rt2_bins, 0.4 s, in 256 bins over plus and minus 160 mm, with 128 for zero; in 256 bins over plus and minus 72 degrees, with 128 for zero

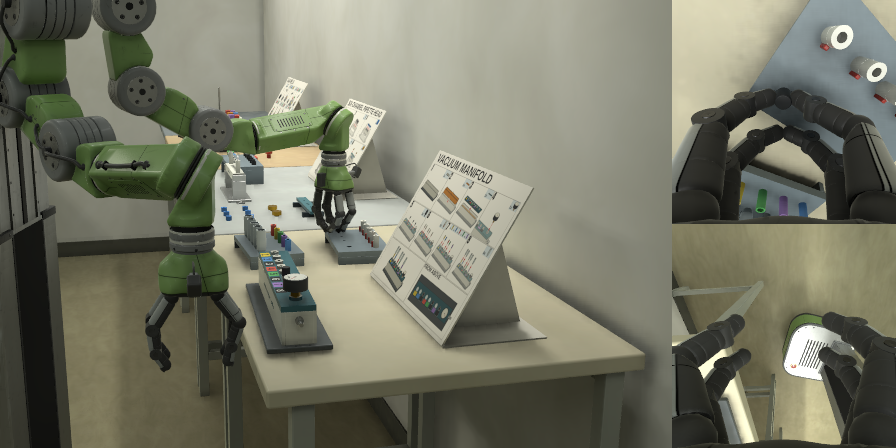R 367 -461 935, 0 0 -100, -96 -27 0, 68, tips 18 -42 146, 18 42 146, -18 42 146, -18 -42 147. L 491 436 899, 0 0 -100, 76 -66 0, 10, tips 18 12 146, 18 -14 146, -18 -7 144, -18 6 144. Base. Camera 634 -1548 1384, -7 97 -23, 100 7 0

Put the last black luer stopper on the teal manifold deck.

0 128 128 128 128 128 128 117 128 128 128 128 128 128 128 128 128 128 128 128 126 116 153 128 128 128 255 128 128 128 128 128 128 128 128 128 128 128 128 128 128 128
